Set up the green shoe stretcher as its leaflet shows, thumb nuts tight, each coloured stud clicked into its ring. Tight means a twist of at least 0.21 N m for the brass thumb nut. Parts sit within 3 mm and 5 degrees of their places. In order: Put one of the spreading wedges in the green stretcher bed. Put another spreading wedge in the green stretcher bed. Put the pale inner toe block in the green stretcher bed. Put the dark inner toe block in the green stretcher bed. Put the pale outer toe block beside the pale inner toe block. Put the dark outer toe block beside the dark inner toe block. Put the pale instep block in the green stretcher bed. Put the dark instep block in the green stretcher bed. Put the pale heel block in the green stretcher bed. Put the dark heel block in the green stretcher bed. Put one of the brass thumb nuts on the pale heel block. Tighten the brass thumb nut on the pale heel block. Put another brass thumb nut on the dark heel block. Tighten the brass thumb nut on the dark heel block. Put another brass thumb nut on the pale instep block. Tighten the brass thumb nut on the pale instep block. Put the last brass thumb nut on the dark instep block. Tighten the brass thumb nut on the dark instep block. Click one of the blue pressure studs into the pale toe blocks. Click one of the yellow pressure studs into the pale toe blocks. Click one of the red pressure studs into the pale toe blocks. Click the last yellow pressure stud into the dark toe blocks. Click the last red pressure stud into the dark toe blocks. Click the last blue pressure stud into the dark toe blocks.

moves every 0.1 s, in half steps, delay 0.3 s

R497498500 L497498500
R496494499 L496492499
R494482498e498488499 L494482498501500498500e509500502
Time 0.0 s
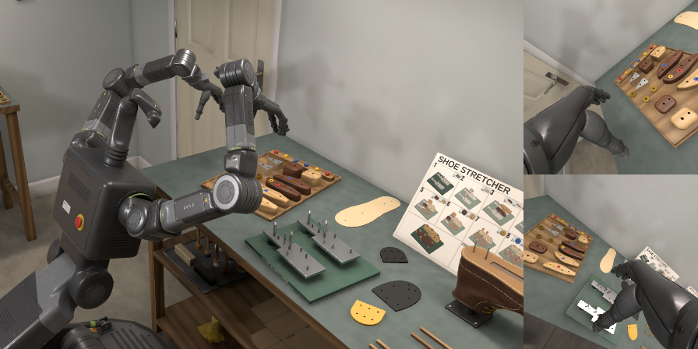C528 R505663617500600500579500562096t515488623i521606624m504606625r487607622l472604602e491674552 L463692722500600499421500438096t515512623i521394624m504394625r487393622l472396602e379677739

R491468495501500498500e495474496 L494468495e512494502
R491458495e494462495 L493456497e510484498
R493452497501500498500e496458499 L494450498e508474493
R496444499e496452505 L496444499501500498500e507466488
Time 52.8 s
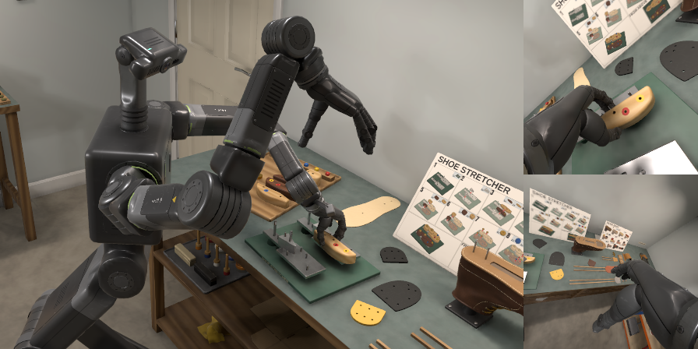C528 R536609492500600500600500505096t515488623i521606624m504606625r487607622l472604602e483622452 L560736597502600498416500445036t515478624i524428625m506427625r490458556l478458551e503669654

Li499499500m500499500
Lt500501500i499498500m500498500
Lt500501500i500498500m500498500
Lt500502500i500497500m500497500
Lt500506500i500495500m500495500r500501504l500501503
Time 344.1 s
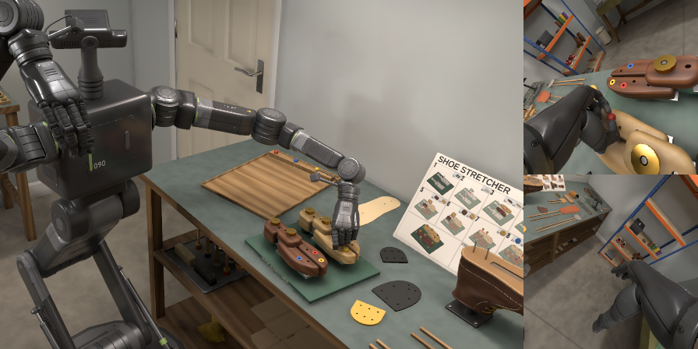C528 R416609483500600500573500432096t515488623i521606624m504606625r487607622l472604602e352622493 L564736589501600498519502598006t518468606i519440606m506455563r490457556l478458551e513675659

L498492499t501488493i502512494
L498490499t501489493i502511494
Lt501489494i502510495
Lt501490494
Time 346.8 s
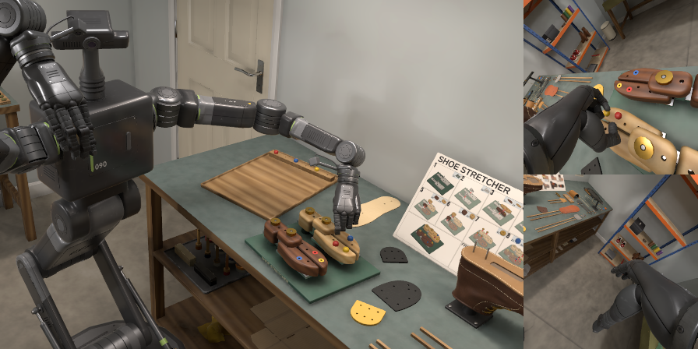C528 R417610482500600500573500432096t515488623i521606624m504606625r487607622l472604602e352622493 L564722599500600500503500600013t517473607i517433608m506456574r490459565l479460559e510669674

L496498638499432502500
L496498638499432502500
L496498636500434500500
L496498638500432500500e426462569
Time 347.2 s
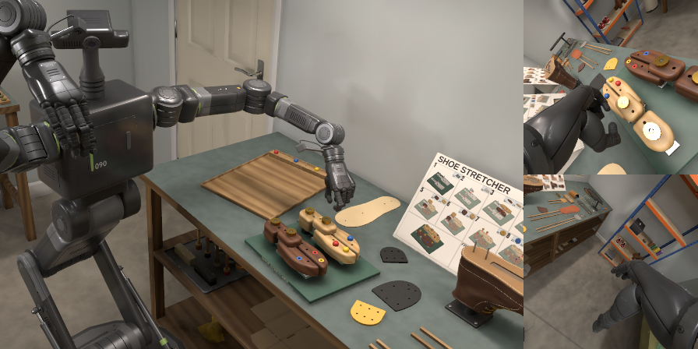C528 R417609483500600500573500432096t515488623i521606624m504606625r487607622l472604602e352622493 L563722623500600500463500593013t517473607i517433608m506456574r490460566l478461560e501664694

L496498638500432500500e427468559
L496496638500432500500
L497498637500434500500
L499498635502432501500
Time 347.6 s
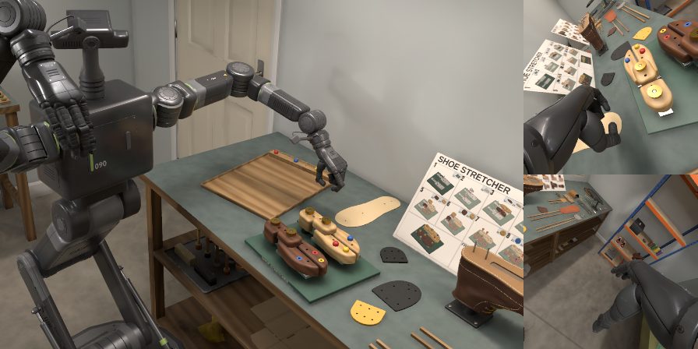C528 R417609483500600500573500432096t515488623i521606624m504606625r487607622l472604602e352622493 L563722651500600500425500567013t517473607i517433608m506456574r490460566l478461560e486656710

L497498637502432501500
L497498637500432500500
L497498637500432500500e467488515
L499498638500432500500e476494511
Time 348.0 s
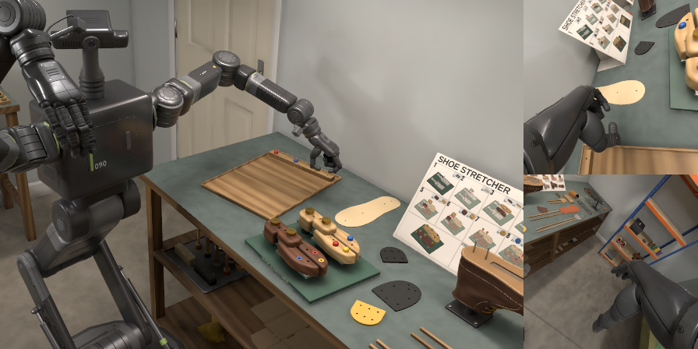C528 R417609483500600500573500432096t515488623i521606624m504606625r487607622l472604602e352622493 L562722679500600500403500526013t517473607i517433608m506456574r490460566l478461560e473650719

L499504638503432500500e488498506
L499514635503434500500
L499532622502438501500
L498554604500448500500
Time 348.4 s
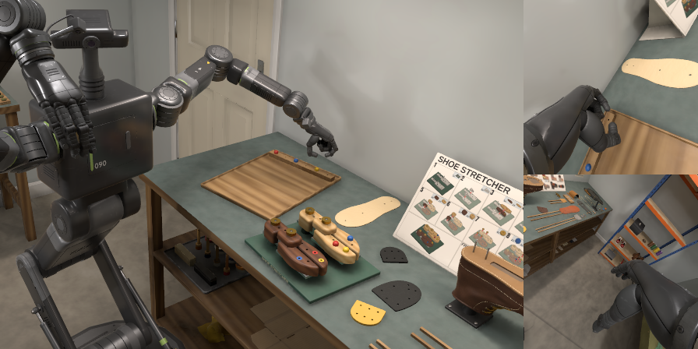C528 R417609483500600500573500432096t515488623i521606624m504606625r487607622l472604602e352622493 L562722707500600499402500480013t517473607i517433608m506456574r490460566l478461560e467647722

L499568571500462500500
L500566538503478500500
L500548513
L499524502
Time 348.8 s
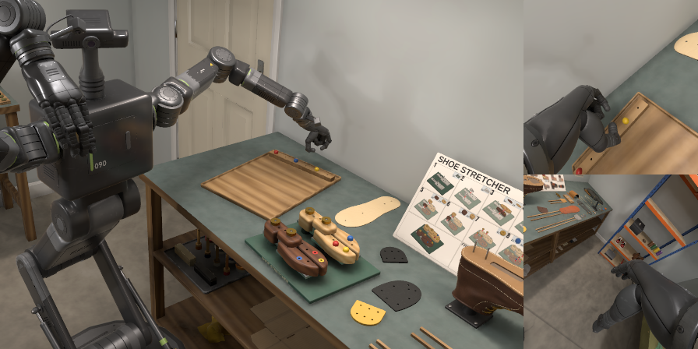C528 R417609483500600500573500432096t515488623i521606624m504606625r487607622l472604602e352622493 L561732732500600499419500441013t517473607i517433608m506456574r490460566l478461560e470648720

hold
L500498497500500500500
hold
hold
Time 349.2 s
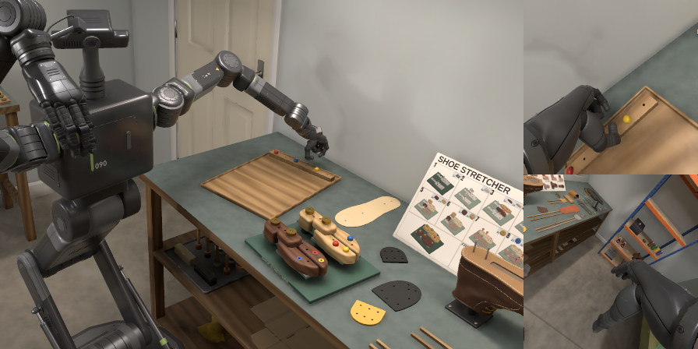C528 R417609483500600500573500432096t515488623i521606624m504606625r487607622l472604602e351622493 L561739734500600500421500438013t517473607i517433608m506456574r490460566l478461560e473650719

L504504488
L511512480
L510522478
L509528482
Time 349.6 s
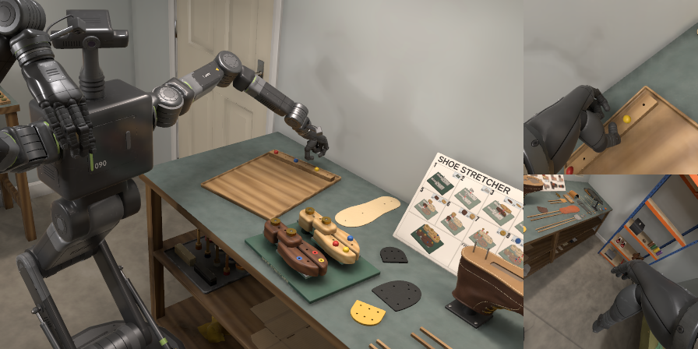C528 R417609483500600500573500432096t515488623i521606624m504606625r487607622l472604602e352622493 L561739734500600500421500438013t517473607i517433608m506456574r490460566l478461560e474650719

L506530487
L502530494
L500524497
L498518499
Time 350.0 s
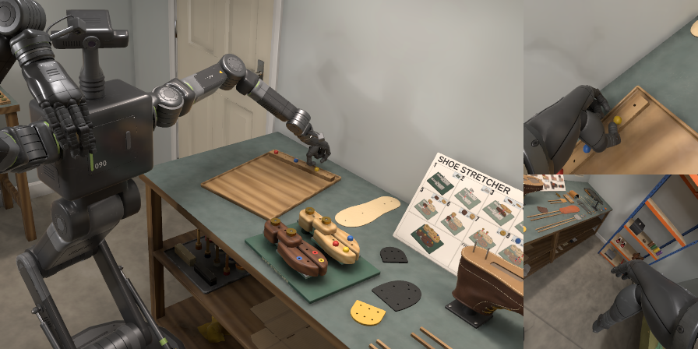C528 R417609483500600500573500432096t515488623i521606624m504606625r487607622l472604602e352622493 L563744731500600500421500438013t517473607i517433608m506456574r490460566l478461560e477652717

L500508497
hold
hold
hold
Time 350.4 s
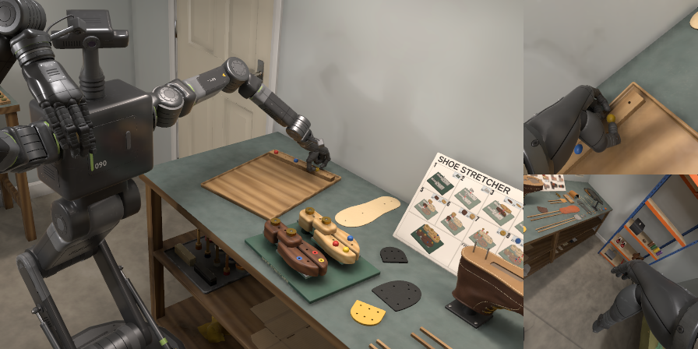C528 R417609483500600500573500432096t515488623i521606624m504606625r487607622l472604602e352622493 L564749730500600500421500438013t517473607i517433608m506456574r490460566l478461560e480654715

hold
hold
L500498500
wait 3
Lt501495500i501505500
hold
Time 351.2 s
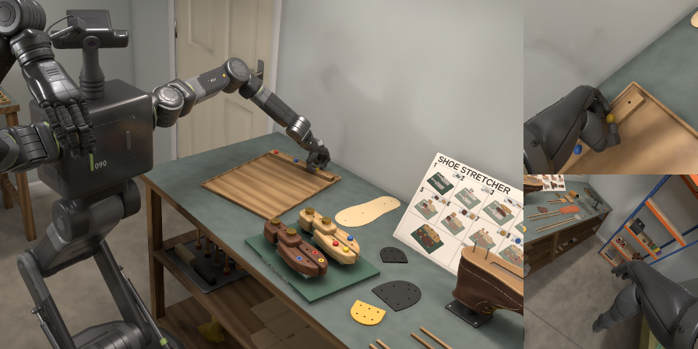C528 R417609483500600500573500432096t515488623i521606624m504606625r487607622l472604602e352622493 L564749730500600500421500438013t517473607i517433608m506456574r490460566l478461560e480654715

L497498497i501505500
Lt500499500i500505500
Lt499504500i500505500
Lt500503500i500501500
Lt500499499i500501499m500500499r500500499l501499499
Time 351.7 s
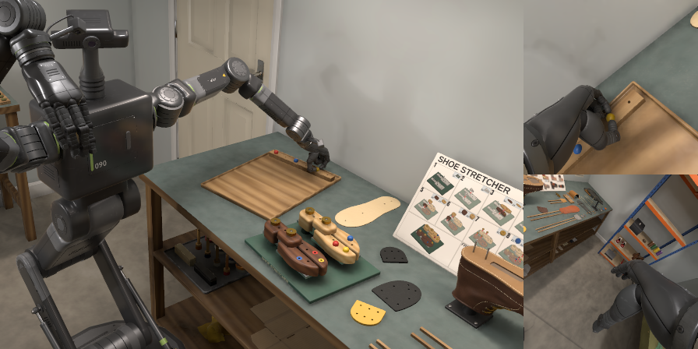C528 R417609483500600500573500432096t515488623i521606624m504606625r487607622l472604602e352622493 L563749730500600500421500438006t518468607i518438608m506456574r490460566l478461560e480654715

L500498497t501495498i501503498m500500497r500500497l501500497
Lt501494497i501504497l501500497
Lt500498499i500502499m500500497r500500497l501500497
L500496497m500500497r500500497l501500497
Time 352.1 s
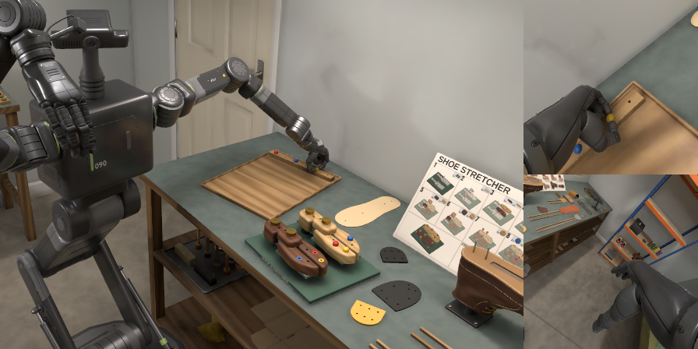C528 R417609483500600500573500432096t515488623i521606624m504606625r487607622l472604602e352622493 L563749730500600500421500438007t518470606i518440608m506456574r490460565l479461559e480654715

L501492498m500500497
L501488498t500497499i501505498m500500497r500500497l500500498
L498484499m500500497l500499498
L498470496i501506498m500500497r500499498
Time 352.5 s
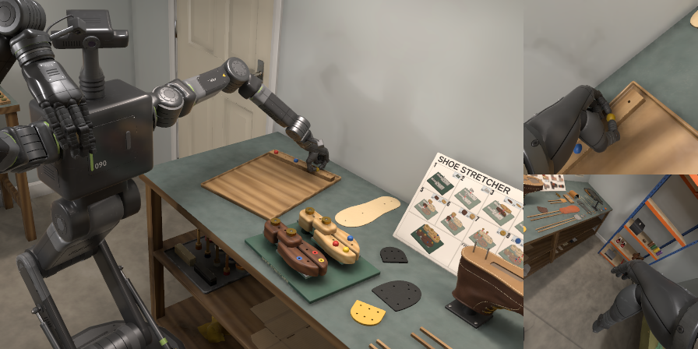C528 R417609483500600500573500432096t515488623i521606624m504606625r487607622l472604602e352622493 L563749730500600500421500438005t518468606i518440608m507456569r490460561l480461555e480654715

L499446494t500496498m500500497r500499498l500499498
L498422480500502500500m500500497e461486523
L497402462500506500500m500499498r499499498e456478523
L494402431500510500500t500495497i501506497l500499499e458480520
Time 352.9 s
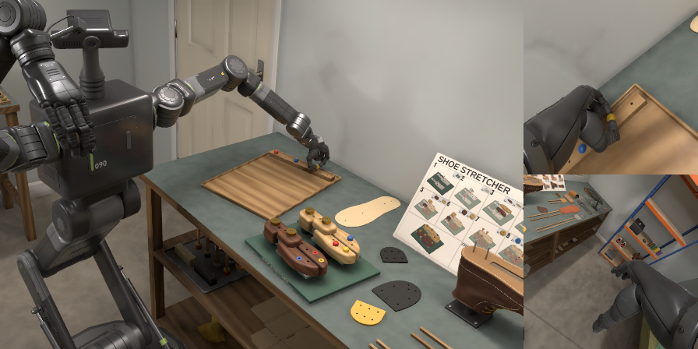C528 R417609483500600500573500432096t515488623i521606624m504606625r487607622l472604602e352622493 L563743730500600500421500438005t518469607i518440608m507456565r491460558l479460553e477652717

L492420401500516500500t500494497i501507497m500499499r499499499
L491448374500520500500i502507496r500498499
L493474363500522500500t500493496i502508496l500499499
L490490356500522500500
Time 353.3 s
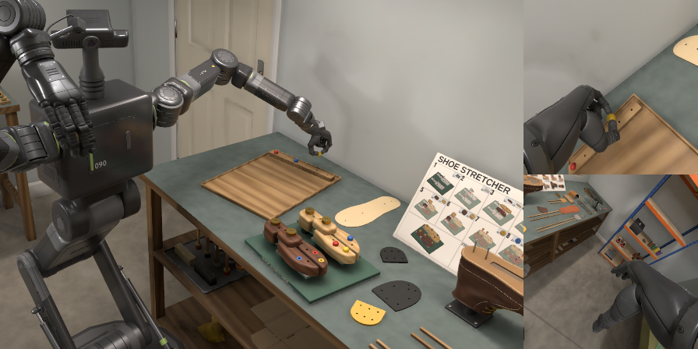C528 R417609483500600500573500432096t515488623i521606624m504606625r487607622l472604602e351622493 L562727721500600500418500442006t518468607i518440608m507455563r490459557l479459552e471649720

L489498358499522502500
L489498358499522502500
L488498359500522500500
L489498358500522500500
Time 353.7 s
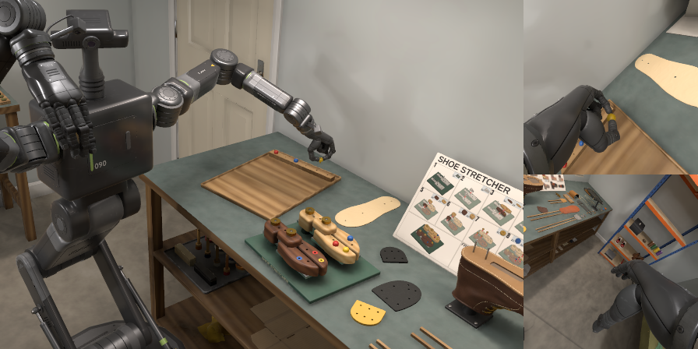C528 R417609483500600500573500432096t515488623i521606624m504606625r487607622l472604602e352622493 L561722694501600500411501455006t518468607i519440608m507455563r490457556l478458551e471649720

L489498358500522500500
L489498358500522500500
L489498358500522500500
L489498358500522500500
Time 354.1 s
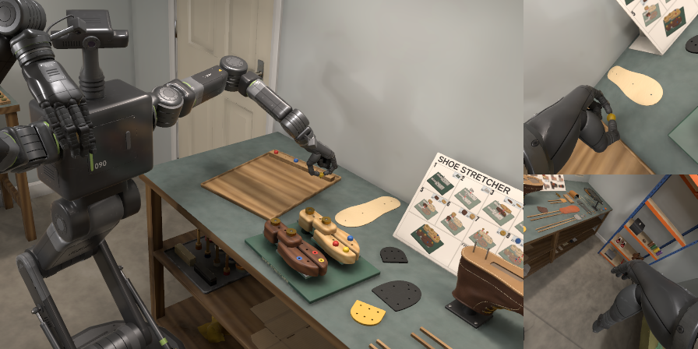C528 R417609483500600500573500432096t515488623i521606624m504606625r487607622l472604602e352622493 L559722666500600500405500469006t518468607i519440608m507455563r490457556l478458551e480652715

L488498359499522502500
L488498359497522500500
L489498360498522499500e559530414
L489498358500522500500
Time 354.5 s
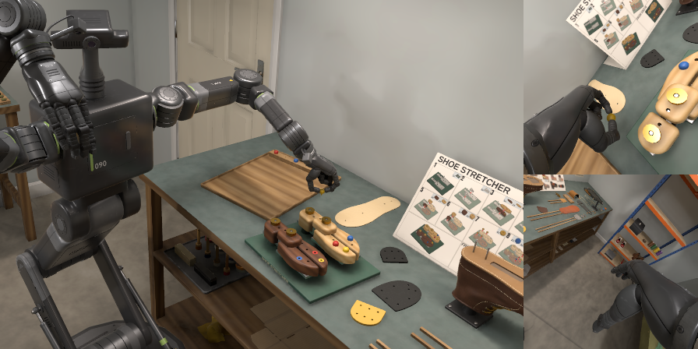C528 R417609483500600500573500432096t515488623i521606624m504606625r487607622l472604602e352622493 L556722634500600500401500485006t518468607i519440608m507455563r490457556l478458551e496662701

L491496359500522500500
L488498359500522500500
L488498359498522499500
L487500366498520499500
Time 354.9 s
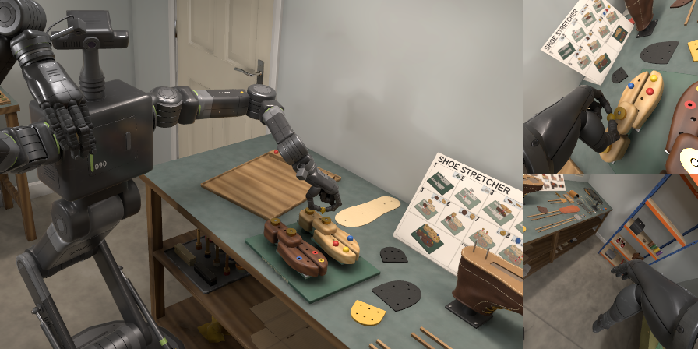C528 R417609483500600500573500432096t515488623i521606624m504606625r487607622l472604602e352622493 L554722606499600500400499500006t518468607i519440608m507455563r490457556l478458551e507668683

L490504376498518499500e520512398
L491516400498516499500
L493532435500510497500
L494538469501506498500
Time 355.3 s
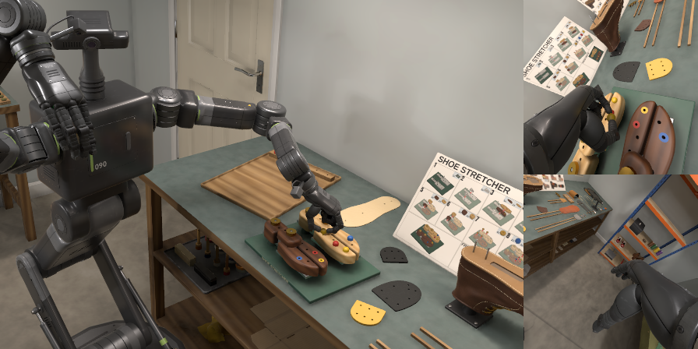C528 R417609482500600500573500432096t515488623i521606624m504606625r487607622l472604602e352622493 L552723579500600500401500515006t518468607i519440608m507455563r490457556l478458551e513672661

L496522492500502500500
hold
hold
hold
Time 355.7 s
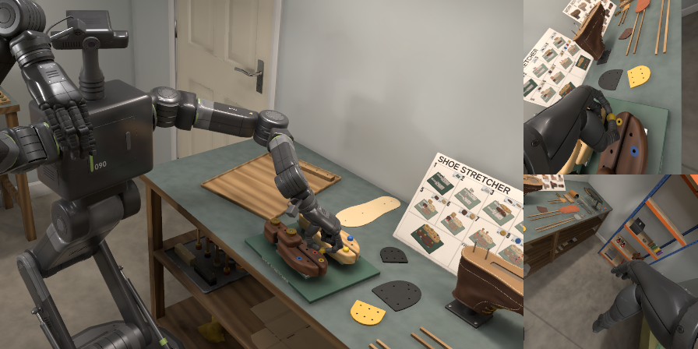C528 R417610482500600500573500432096t515488623i521606624m504606625r487607622l472604602e352622493 L551729570500600501402500520006t518468607i519440608m507455563r490457556l478458551e513675654

hold
hold
hold
L499498504
hold
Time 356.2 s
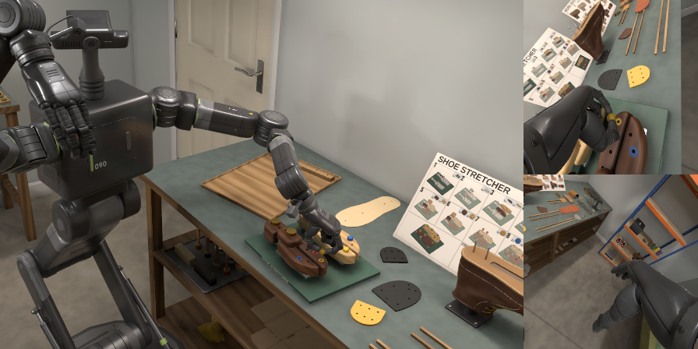C528 R417609482500600500573500432096t515488623i521606624m504606625r487607622l472604602e352622493 L552729570500600500402500520006t518468607i519440608m507455563r490457556l478458551e513675654

hold
hold
L497504500
L496512502
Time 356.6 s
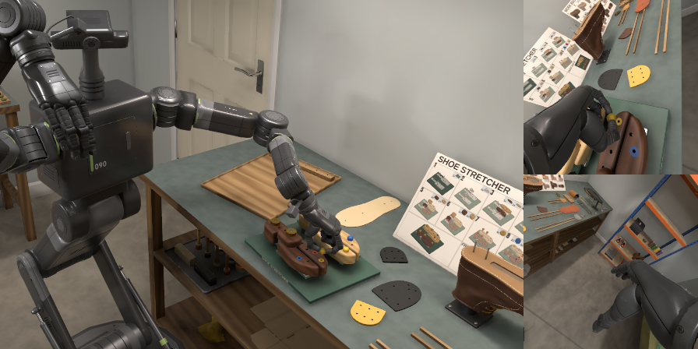C528 R417609482500600500573500432096t515488623i521606624m504606625r487607622l472604602e352622493 L552729570500600500402500520006t518468607i519440608m507455563r490457556l478458551e513675654

L496516502
L497514503
L499508502
L499506502
L499504502
